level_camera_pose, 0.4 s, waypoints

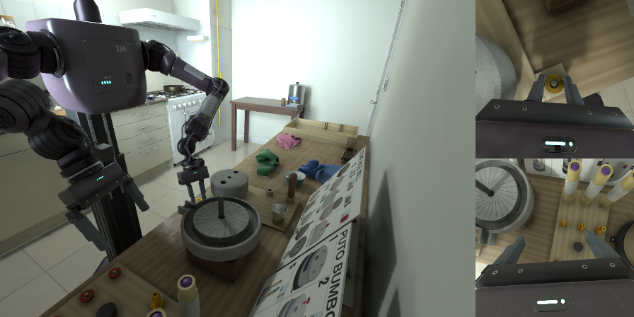R -236 319 361, 48 87 -13, -26 0 -97, 110. L -147 498 702, 21 92 -32, -84 0 -55, 34. Base. Camera 537, 0 42 91, 100 -1 0
R441580340548587487474500403110 L463625426521592468416500445034 B500500500

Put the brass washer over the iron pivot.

L467610418522592468416500445000
